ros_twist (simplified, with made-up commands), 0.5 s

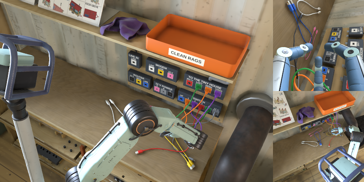R 480 -108 203, 38 81 -44, 72 4 69, 30, tips 0 -23 147, 20 11 147, -20 11 147. Base. Camera -358 -457 1298, 61 37 -70, 52 -86 0

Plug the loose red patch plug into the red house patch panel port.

twist: {linear: {x: -0.051, y: 0.032, z: -0.086}, angular: {x: -0.34, y: 0.18, z: 0.98}}
gripper: {position: 0.030}
thumb: {thumb_x: 0.000, thumb_y: 0.000, thumb_z: 0.000}
index: {index_x: 0.000, index_y: 0.000, index_z: 0.000}
middle: {middle_x: 0.000, middle_y: 0.000, middle_z: 0.000}
cmd_vel: {linear: {x: 0.000, y: 0.000}, angular: {z: 0.000}}
